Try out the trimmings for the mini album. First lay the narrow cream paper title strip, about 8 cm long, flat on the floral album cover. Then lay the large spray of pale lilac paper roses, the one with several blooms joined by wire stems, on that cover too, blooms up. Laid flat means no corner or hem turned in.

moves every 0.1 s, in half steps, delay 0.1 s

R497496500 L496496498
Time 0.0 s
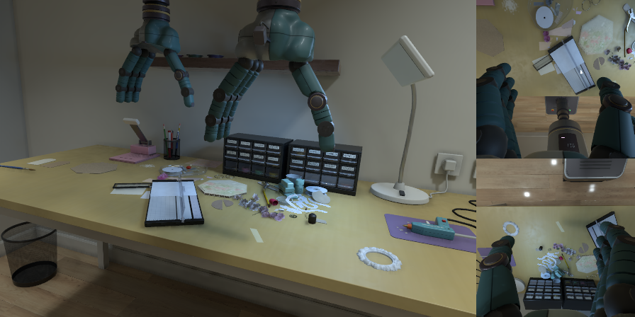C513 R520520406500600500406500533202t500381732i537616735m500616735r463616735e499351332 L436508501500600500594500466202t500620732i537383734m500383734r463383734e380374415

L497496500i500497499r500497499
Li500483493r500483493
Li500472487r500472487
Li500463478r500463478
R498496497
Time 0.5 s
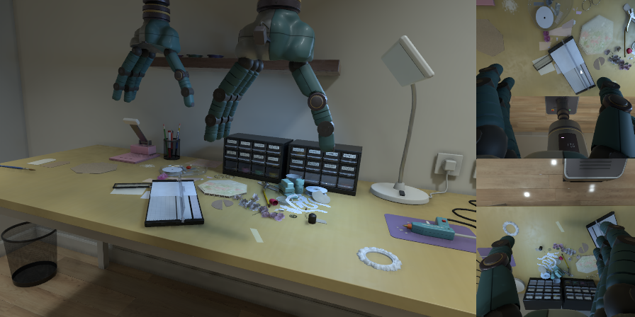C513 R520520406500600500406500533202t500381732i537616735m500616735r463616735e499351332 L436508501500600499594500466202t500620732i537356722m500383734r463356722e380374415

Li500480484r500480484
hold
hold
hold
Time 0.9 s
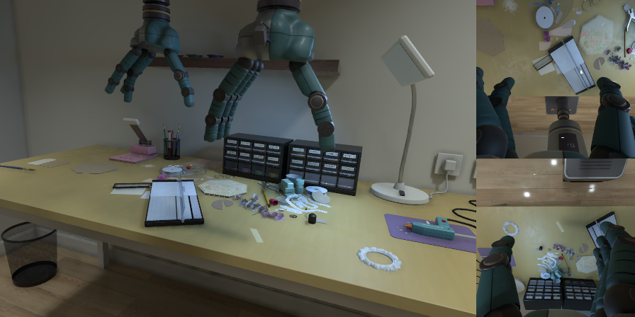C513 R520520406500600500406500533202t500381732i537616735m500616735r463616735e499351332 L436508501500600500594500466202t500619732i537336706m500383734r463336706e380374415

Ri500504499r500504499 Li500499500r500499500
Ri500517493r500517493
Ri500528487r500528487
Ri500537478r500537478
Ri500527482r500527482
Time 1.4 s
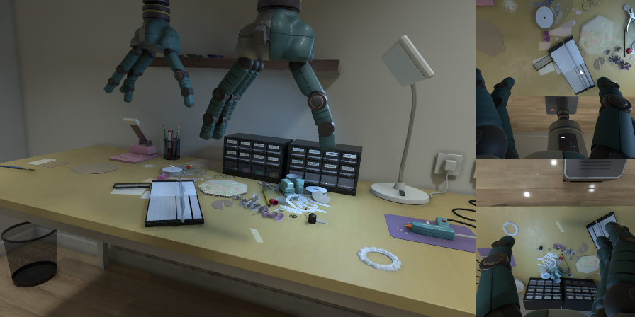C513 R520520406500600500406500533202t500381732i537644722m500616735r463644722e499351332 L436508501500600500594500466202t500619732i537336706m500383734r463336706e380374415

Ri500520485r500520485
Ri500511491r500511491
hold
Rt500501500i500501499r500501499 Lm500501500
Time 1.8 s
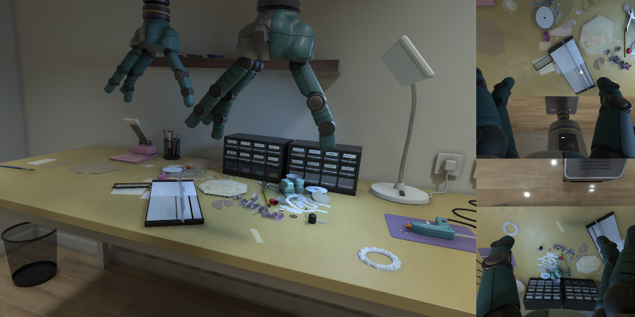C513 R520520406500600500406500533202t500380732i537664707m500616735r463664707e499351332 L436508501500600500594500466202t500619732i537336707m500383734r463336707e380374415

R498506501500510500500t500506500m500494500 Lt500494500m500506500
R500522503499526498500t500512500m500489500 Lt500488500m500512500
R500536503499536498500t500511500m500489500 Lt500489500m500512500
R501538504500538497500t500510499m500489499 Lt500491500m500511500
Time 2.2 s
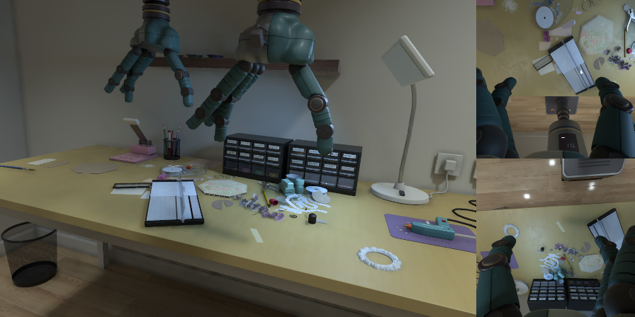C513 R520525406500600499412500548187t500391732i537662708m500606735r463662708e499353337 L436508501500600500594500466186t500609732i537336707m500395735r463336707e380374415

R501534504502536499500t500507499m500489499 Lt500493500m500511500
R501532504502536499500t500506500m500489500 Lt500494500m500511500
R501534502499536498500t500506500m500488500 Lt500494499m500511499
R501536504499536498500t500507500m500487500 Lt500493499m500511500
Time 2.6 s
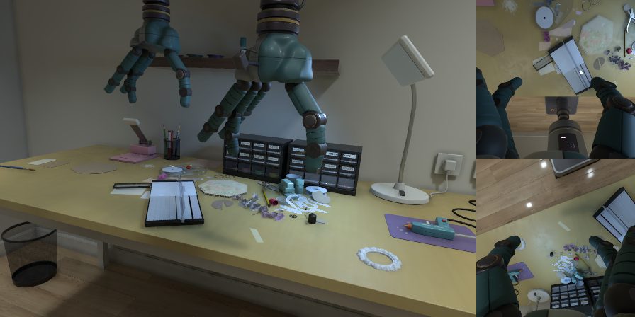C513 R521533407500600499429501571165t500399732i537662708m500592735r463662708e499356345 L436508501500600500594500466165t500601733i537336707m500408735r463336707e380374415

R501536504500536497500t500508500m500488500 Lt500492499m500512500
R500536503500536497500t500508500m500488500 Lt500492500m500513500
R500534503502536499500t500508500m500487500 Lt500491500m500512500
R500534503502536499500t500509500m500488500 Lt500491500m500512500
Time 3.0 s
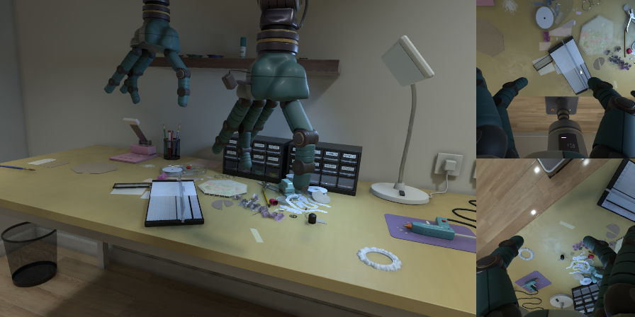C513 R521542409500600498452502588141t500408732i537662708m500577734r463662708e498361353 L436508501500600500594500466141t500593732i537336707m500423734r463336707e380374415

R500534503499536498500t500510500m500488500 Lt500490500m500512500
R501536504499536498500t500510499m500488500 Lt500490500m500512500
R500544503502530499500t500510499m500495500 Lt500490500m500512500
R500556500502518499500t500510500m500495500 Lt500490500m500512500
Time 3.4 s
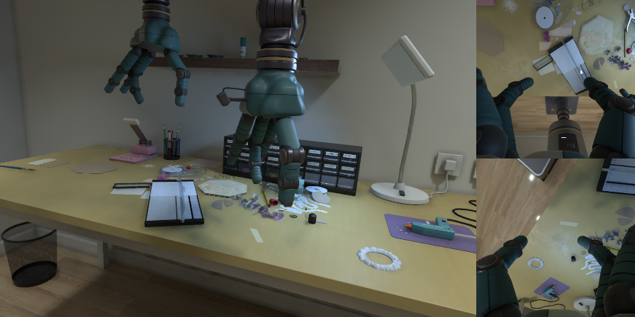C513 R522549410500600497474503597119t500417732i537662708m500564734r463662708e497367362 L436508501500600500594500466119t500583732i537336707m500435734r463336707e380374415

R500562500502508499500t500511500m500497500 L498496497t500490500m500512500
R500562500t500511500 Lt500490500m500512497
R499554498t500510500 Lt500490500m500512490
R498544497t500500501m500498500 Lt500489500m500511485
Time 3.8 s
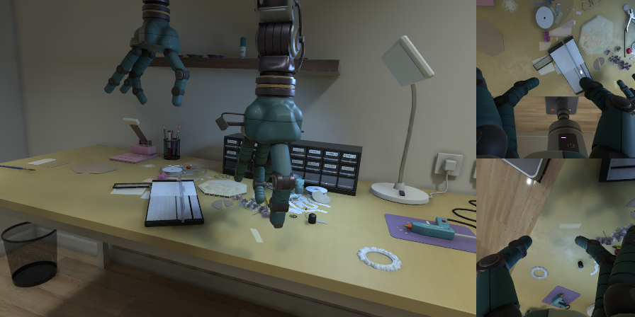C513 R522565410500600497481503598102t500430732i537662708m500561734r463662708e500376370 L436508501500600500594500466089t500571732i537336707m500453731r463336707e380374415

R496526498t500504500i500499500m500490499r500499500 Lt500488500m500512480
Ri500502498m500499500r500502498 Lt500488500m500511486
Rm500502500 Lt500488500m500509492
Rt500505500 Lt500488494m500502498
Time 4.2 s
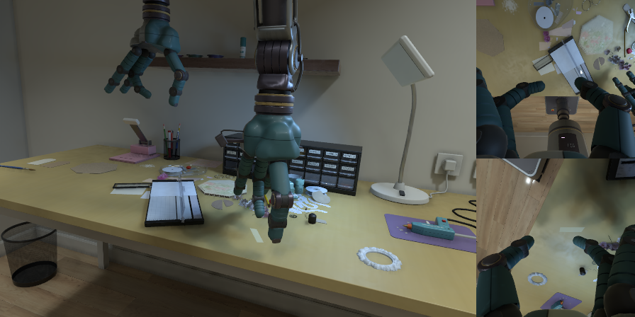C513 R522568410500600497480503598095t500433732i537659712m500556734r463659712e501379372 L436508501500600500594500466064t500559732i537336707m500466712r463336707e380374415

Ri500506494r500506494 Lt500488487m500502499
Lt500489483
R499496498 Lt500488481
R498494497i500506495r500506495 L496494498t500489487m500501500
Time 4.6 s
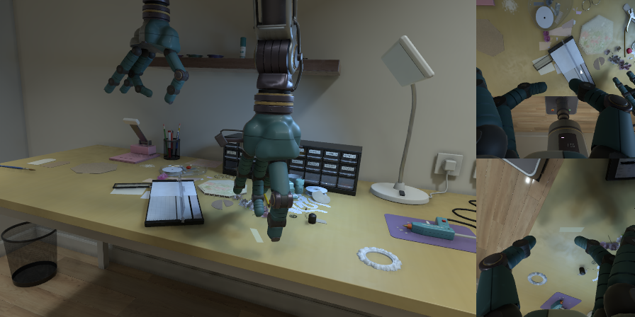C513 R522568410500600498480502598095t500436732i537660710m500560734r463660710e500379372 L436508501500600499594500466046t500543718i537336707m500469711r463336707e380374415

Lt500493496
Ri500504496r500504496 Lt500502506i500502502m500507498r500502502
Lt500507505i500501500m500501500r500501500
Ri500499501r500499501 Lt500501498i500500499r500500499
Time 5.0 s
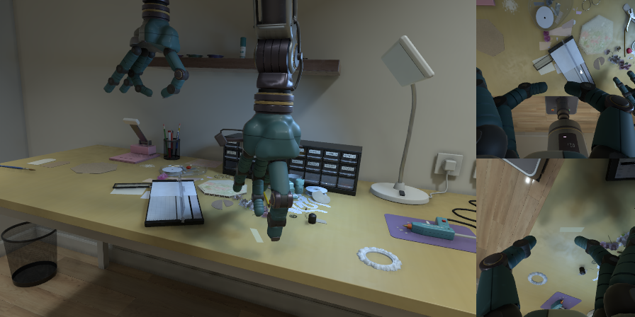C513 R522568410500600498480502598095t500437732i537665706m500560734r463665706e500378371 L436508501500600500594500466036t500537712i537336707m500472710r463336707e380374415

Lm500497501
R496500498 L496496498t500496496
R495514496 Lt500496498
R492528493 Li500493494r500493494
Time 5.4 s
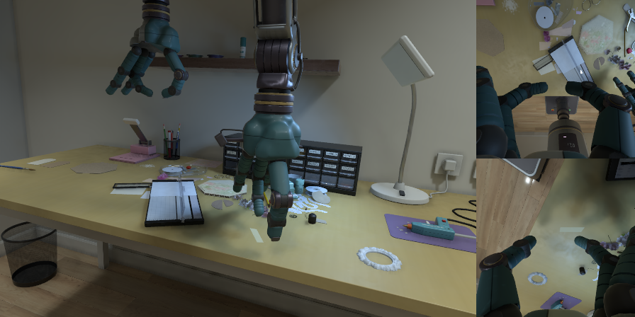C513 R522569410500600498480502598095t500437732i537664707m500560734r463664707e501379372 L435508501500600500594500466038t500536708i537343713m500470711r463343713e380373415

R492534493500502500500
R494530495
R496524498 Lt500499500
R499520498 L498496497
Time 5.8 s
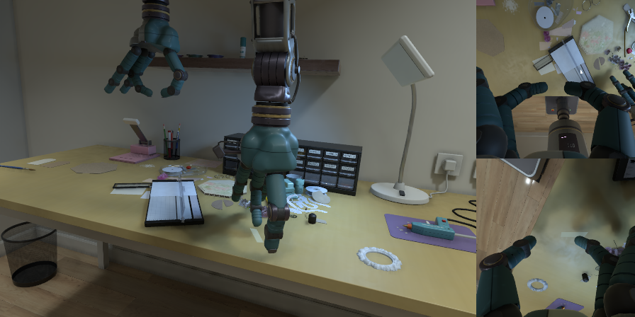C513 R521576408500600497481503598095t500437732i537664707m500560734r463664707e502385376 L435508501500600500594500466035t500534708i537336707m500470711r463336707e380373415

R499514498
R498512497
hold
hold
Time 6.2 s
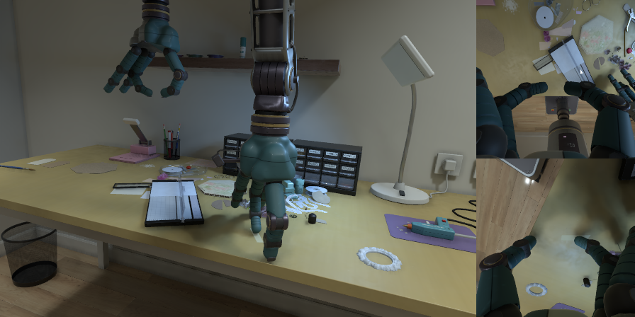C513 R521579409500600498481502598094t500437732i537664707m500559734r463664707e503387377 L435508501500600500594500466035t500533708i537336707m500470711r463336707e380373415

hold
R494500485497506500500m500502501
R487498470497514500500m500502502
R480498457497520500500
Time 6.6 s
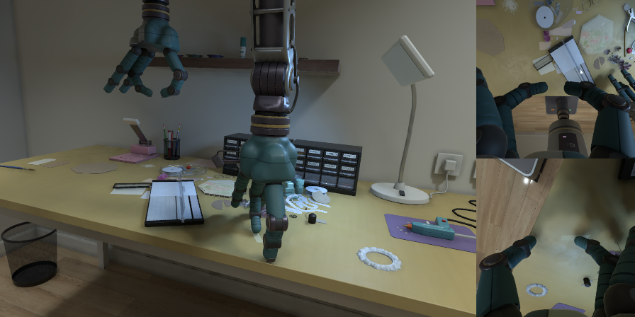C513 R520579406500600498486502599098t500437732i537664707m500563734r463664707e503386376 L435508501500600499594500466035t500533708i537336707m500470711r463336707e380374415

R480500453497524500500
R479500448497528500500m500497500
R479500446497530500500m500496500
R476500445496530501500m500495500
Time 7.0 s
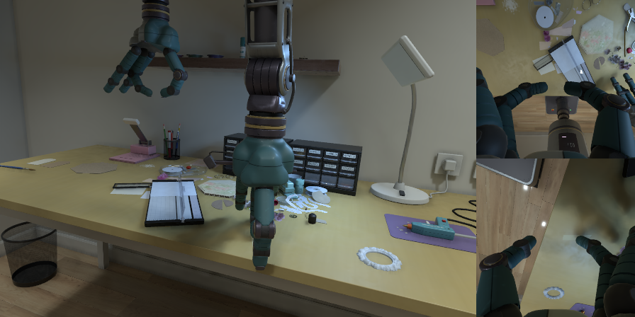C513 R516579398500600499503501600098t500437732i537664707m500563735r463664707e501383375 L435508501500600499594500466035t500533708i537336707m500470711r463336707e380374415

R478500447496530501500
R478500451496528501500m500496500
R479500456496526501500
R481500462496522501500
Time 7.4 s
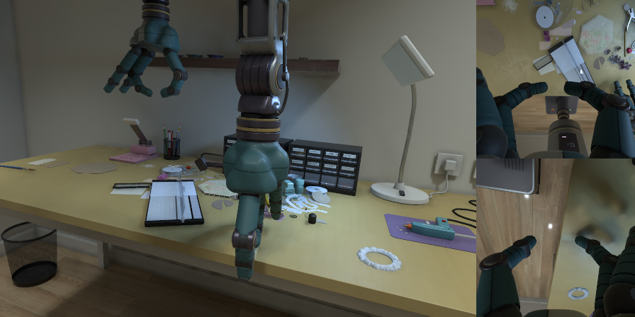C513 R512579387500600499527501596096t500437732i537664707m500561735r463664707e501382374 L435508501500600499594500466035t500533708i537336707m500470711r463336707e380374415

R486500468496516501500m500497500
R493500480497510502500
hold
hold
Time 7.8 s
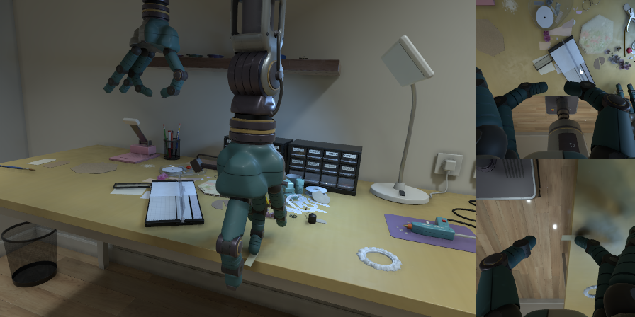C513 R510579383500600499535501594095t500437732i537664707m500560735r463664707e502381373 L435508501500600499594500466035t500533708i537336707m500470711r463336707e380374415

Rm500498500
hold
R495494496
R496490498t500503500m500496500
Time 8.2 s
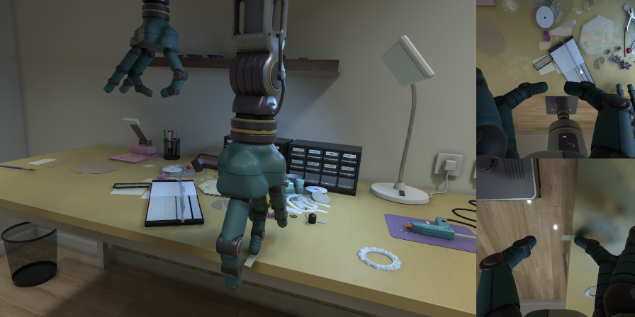C513 R510579383499600499534502594094t500437732i537664707m500559735r463664707e502381373 L435508501500600500594500466035t500533708i537336707m500470711r463336707e380374415

R498486501505500496500t500502500m500497500
R500486503515500494500t500505499i500495504m500494499r500495504
R499496498526500491500t500504500i500500499m500496500r500500499
R499510498532500489500t500507500i500501499m500495500r500501499
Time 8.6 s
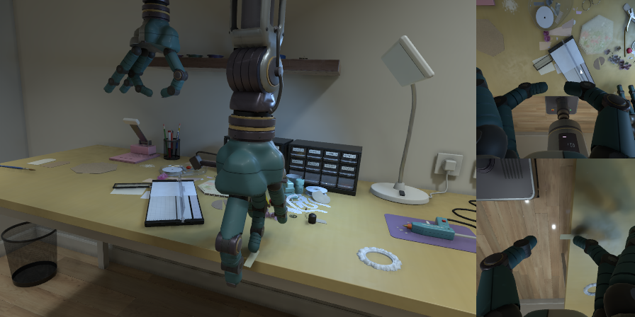C513 R510577384503600505535494594086t500440732i537661709m500554734r463661709e505380369 L435508501500600499594500466035t500533708i537336707m500470711r463336707e380374415

R500514500536500488500t500505500m500496500e581544464
R500514503538500487500t500506500m500495500e588560464
R498512501539498488500t500505500m500495500e589576468
R497514500539498488500t500507500m500493500
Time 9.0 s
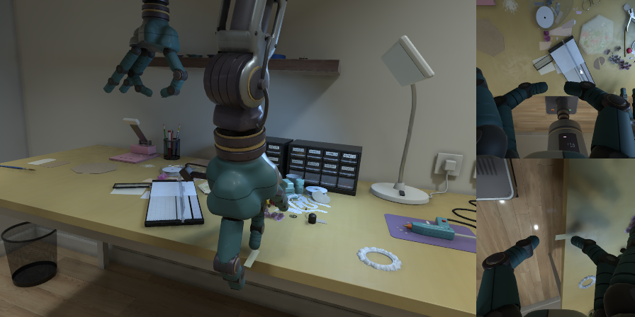C513 R511581386513595530532468589075t500446732i537664706m500549734r463664706e520391364 L435508501500600500594500466035t500533708i537336707m500470711r463336707e380374415

R498510501539500488500t500511500m500496500
R498512501539500488500t500512500m500494500
R498510501539500488500t500510500
R498510501540500487500m500493500
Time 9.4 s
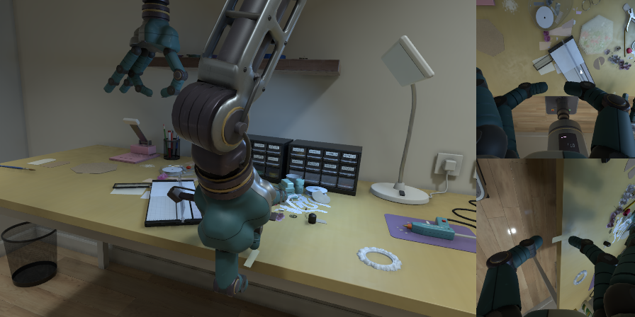C513 R512583387520582554528443577058t500457732i537664707m500543734r463664707e535413361 L436508501500600500594500466035t500533708i537336707m500470711r463336707e380374415

R497508502540500487500t500505500m500490500
R497506502539500486500t500507500m500489500
R498506501539500486500t500505500m500490500
R498504501538500487500t500506500m500495500
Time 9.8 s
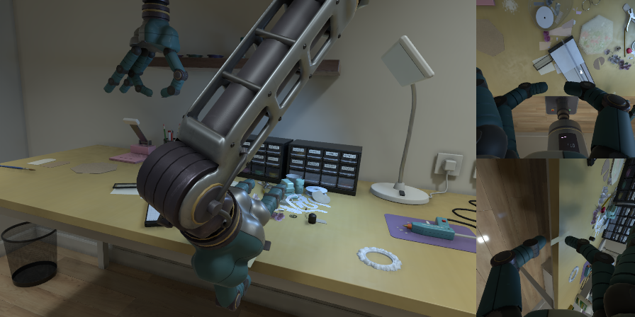C513 R512584389527563573521422559040t500464732i537664707m500532734r463664707e544443356 L436508501500600500594500466035t500533708i537336707m500470711r463336707e380374415

R497498500526500491500t500504500m500496500
R497492500t500504500m500496500
R497486500t500504500m500496500
R497482500t500504500
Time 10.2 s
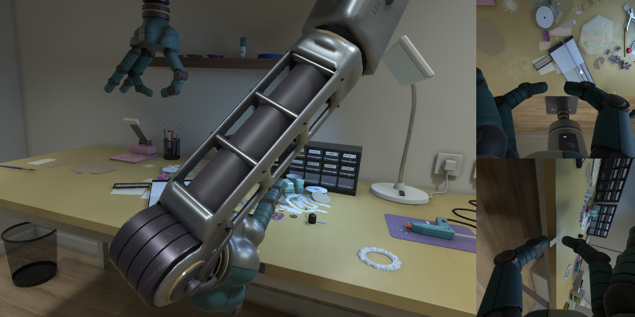C513 R512584389530550581517413547029t500469732i537664707m500526734r463664707e546453353 L436508501500600500594500466035t500533708i537336707m500470711r463336707e380374415

R500476500t500499500m500500501
R500472500t500502499i500497502m500496499r500497502
R498472501t500502500i500501500m500499500r500501500
R500476503t500501500i500501500m500498499r500501500
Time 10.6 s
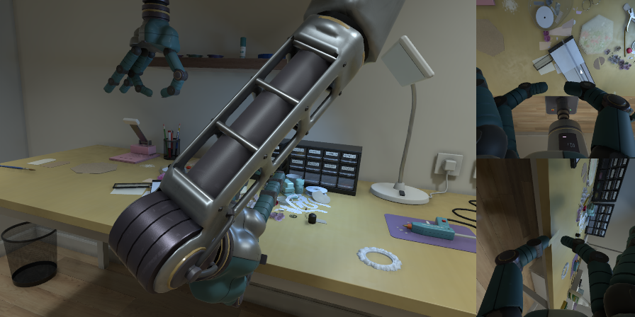C513 R512579389530550581517414547025t500471731i537662708m500524734r463662708e546448353 L436508501500600499594500466035t500533708i537336707m500470711r463336707e380374415

R500484503t500503499i500496504m500495498r500496504
Rt500501501i500499500m500501501r500499500
Rt500501500m500499500
Rt500503499i500500499m500496499r500500499
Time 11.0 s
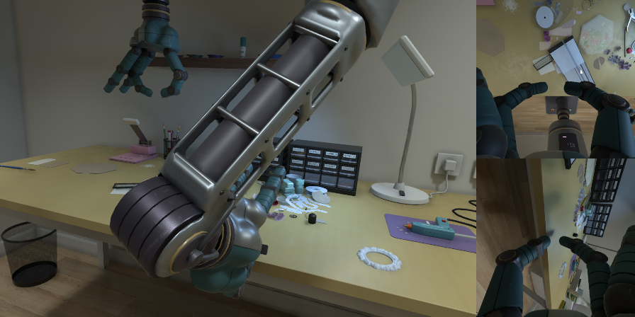C513 R512577390530550581517414547021t500473731i537658712m500522734r463658712e546446353 L435508501500600499594500466035t500533708i537336707m500470711r463336707e380374415

Rt500503500i500506494m500497500r500506494
Rt500504501i500508493m500497501r500508493
Rm500498502
Rt500504501m500497501
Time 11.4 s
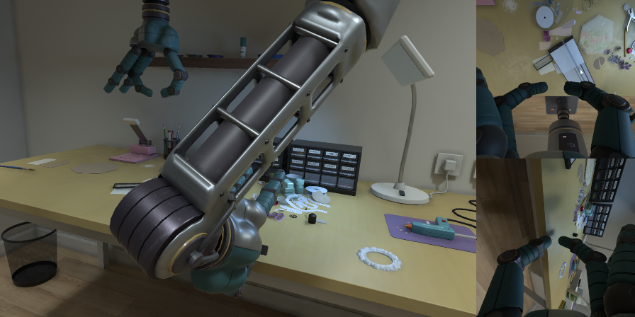C513 R513577390530550581517413547015t500476732i537658713m500519734r463658713e546446353 L435508501500600500594500466035t500533708i537336707m500470711r463336707e380374415

Rt500505500m500495500
Rt500506500m500494500
Rt500506500m500494500
Rt500505500m500494500
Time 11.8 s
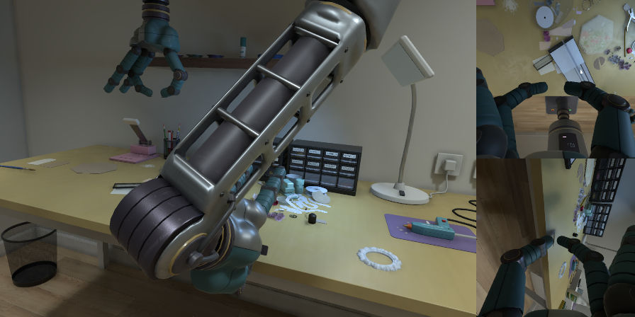C513 R513577390530550581517413547004t500481732i537661710m500513735r463661710e546447353 L435508501500600500594500466035t500533708i537336707m500470711r463336707e380374415

Rt500506500
Rt500506500m500494500
Rt500507499m500494499
Rt500504498m500495498
Rt500508497i500501499m500490496r500501499
Rt500510496i500496504m500486494r500496504
R498494501t500511495i500490508m500484493r500490508
R504480515i500488509r500488509
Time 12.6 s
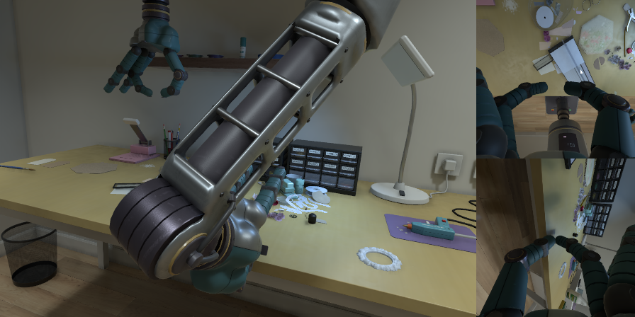C513 R513577390530550581517413547000t500485733i537656714m500511736r463656714e546446353 L435508501500600500594500466035t500533708i537336707m500470711r463336707e380374415

R510464533i500490508r500490508
R518450554i500489507r500489507
R524444572i500489507r500489507
R528444587i500492505r500492505
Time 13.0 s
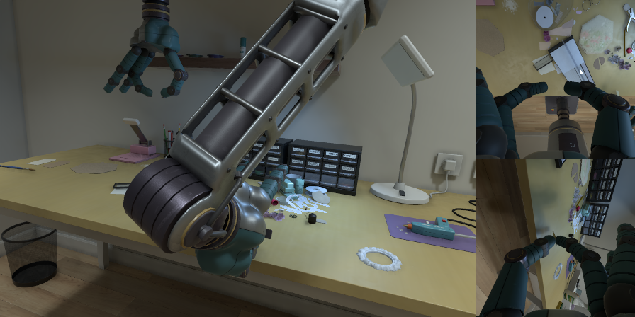C513 R516568401530550581517413547000t500485733i537642724m500511736r463642724e543431356 L435508501500600500594500466035t500533708i537336707m500470711r463336707e380374415

R524450595i500491505r500491505
R503460598
R479468598500500500500i500494503r500494503
R451480594498502501500i500495503r500495503
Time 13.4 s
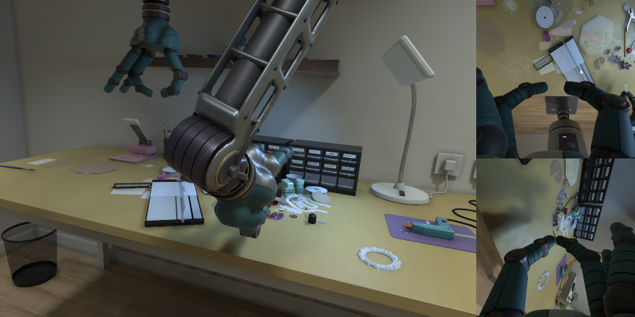C513 R519561419530550581517414547000t500485733i537634728m500511736r463634728e535415361 L436508501500600500594500466035t500533708i537336707m500470711r463336707e380374415

R435488589498504501500i500495502r500495502
R424496585499504498500
R423496583499504498500
R421498582i500496501r500496501
